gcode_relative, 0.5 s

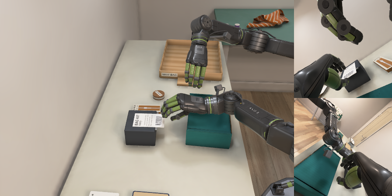R 594 -140 169, 13 20 -97, 10 97 21, 34, tips 15 23 125, 21 72 126, 4 72 126, -13 73 122, -27 75 110. L 705 -29 104, 70 -3 -72, -72 5 -70, 28, tips 15 -26 125, 21 -69 125, 4 -68 126, -12 -69 122, -27 -71 109. Base. Camera 738 767 748, 5 -81 -58, -100 -3 -4

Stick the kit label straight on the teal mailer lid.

T1 G91 G1 X3.1 Y-6.6 Z0.2 A0.0 B0.0 C0.0 S36.2
T2 G91 G1 X6.3 Y0.4 Z-12.9 A0.0 B0.0 C0.0 S28.3
